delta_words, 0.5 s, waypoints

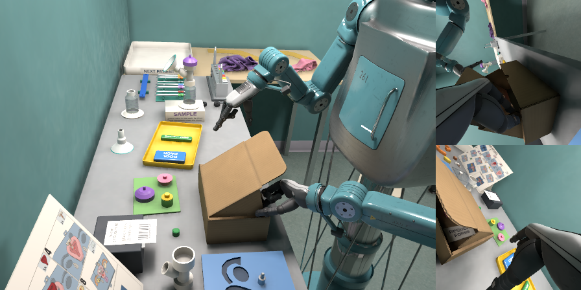R 74 505 958, -11 99 5, -89 -7 -46, 71, tips 15 -12 123, 15 104 124, 6 44 74. L 135 584 679, -86 51 -8, 14 7 -99, 0, tips 17 -32 124, 20 -45 123, 6 -45 62. Base. Camera 684, 3 52 86, 100 -6 0

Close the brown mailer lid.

R left 22 up 11 near 16 tipnear 8 cw 15 tipright 13 close 1t500500500i500502500m500500500 L down 1 tipaway 0t502490498i500509496m500500500 B500500500
